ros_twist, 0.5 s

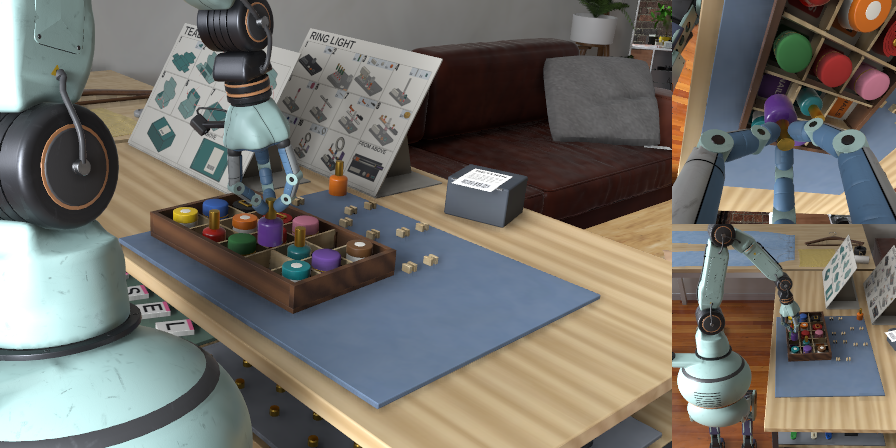R 73 -365 135, -8 -20 -98, -6 -98 20, 10, tips 0 -12 145, 12 6 145, -11 7 145. Base. Camera -789 271 518, 70 -62 -36, -64 -76 6

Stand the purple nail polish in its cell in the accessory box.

twist: {linear: {x: 0.000, y: 0.002, z: -0.024}, angular: {x: 0.00, y: 0.00, z: 0.00}}
gripper: {position: 0.000}
thumb: {thumb_x: 0.000, thumb_y: 0.000, thumb_z: 0.000}
index: {index_x: 0.000, index_y: 0.000, index_z: 0.000}
middle: {middle_x: 0.000, middle_y: 0.000, middle_z: 0.000}
cmd_vel: {linear: {x: 0.000, y: 0.000}, angular: {z: 0.000}}
